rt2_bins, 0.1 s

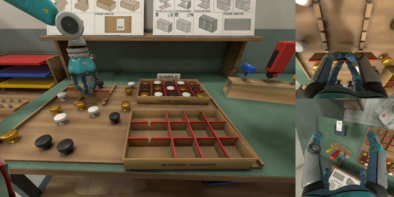R 496 -43 449, 24 -34 -91, 4 94 -34, 126, tips 0 -73 123, 72 0 123, 0 72 123, -72 0 123. L 339 476 62, -3 -3 -100, 98 -17 -2, 3, tips 0 8 122, 8 0 122, 0 -8 122, -8 0 123. Base. Head 37 32. Camera 148 54 285, 68 51 -53, 60 -80 0

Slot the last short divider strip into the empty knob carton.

0 128 128 128 128 128 128 0 128 128 128 128 128 128 128 128 128 128 128 128 128 124 133 128 128 123 255 128 128 128 128 128 128 128 128 128 128 128 128 128 128 128 128 128
